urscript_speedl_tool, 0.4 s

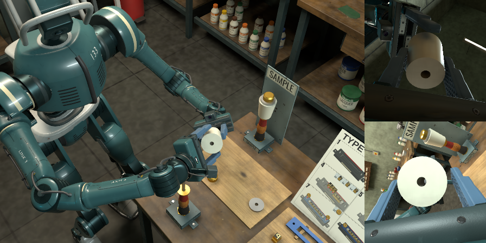R 77 859 669, 57 27 77, 33 79 -52, 72. L 83 869 691, -11 -51 -85, 94 -33 8, 50. Base. Camera 1168, 0 76 65, 100 0 0

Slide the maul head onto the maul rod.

speedl(in_tool([0.002, -0.001, 0.011, 0.00, 0.00, 0.00]), a=5) # right
rq_move(89) # right
speedl(in_tool([0.000, 0.000, 0.000, 0.00, 0.00, 0.00]), a=5) # left
rq_move(161) # left
set_base([0.000, 0.000, 0.000])
